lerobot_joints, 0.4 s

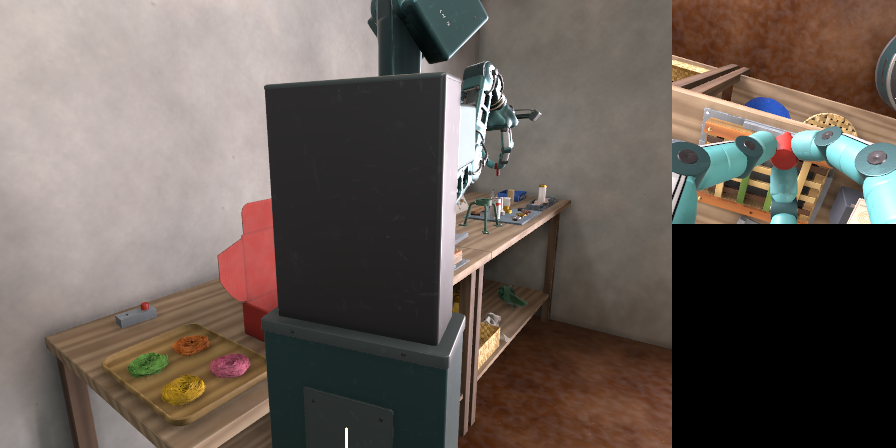R joints 4 94 52 -19 -101 -165, 678 -83 373, 11 -6 -99, -86 50 -12, 12, tips 0 -14 152, 13 7 151, -13 7 152. Torso joints 503. Base. Camera -581 -187 492, 88 42 -23, 43 -90 -3
{"j1.pos": 3.8, "j2.pos": 94.1, "j3.pos": 51.7, "j4.pos": -19.2, "j5.pos": -101.2, "j6.pos": -165.3, "grip.pos": 8, "thumb_x.pos": 0.0, "thumb_y.pos": -14.2, "thumb_z.pos": 151.9, "index_x.pos": 12.7, "index_y.pos": 7.3, "index_z.pos": 151.4, "middle_x.pos": -12.7, "middle_y.pos": 7.3, "middle_z.pos": 151.8, "t1.pos": 502.6, "forward.pos": 0.0, "left.pos": 0.0, "turn_left.pos": 0.0}

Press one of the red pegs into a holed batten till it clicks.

{"j1.pos": -0.2, "j2.pos": 88.0, "j3.pos": 55.1, "j4.pos": -19.0, "j5.pos": -98.7, "j6.pos": -164.4, "grip.pos": 16, "thumb_x.pos": 0.0, "thumb_y.pos": 12.9, "thumb_z.pos": 135.6, "index_x.pos": -21.3, "index_y.pos": -9.7, "index_z.pos": 123.5, "middle_x.pos": 21.4, "middle_y.pos": -11.7, "middle_z.pos": 123.2, "t1.pos": 502.6, "forward.pos": 0.0, "left.pos": 0.0, "turn_left.pos": 0.0}
